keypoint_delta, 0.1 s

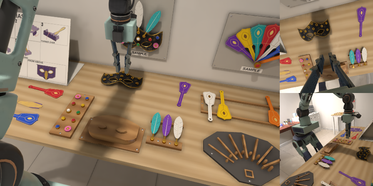R -55 439 629, 0 100 -1, 98 0 -18, 21. Camera 615, 2 67 74, 100 -3 0

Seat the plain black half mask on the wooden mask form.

R494529546500500502500500502
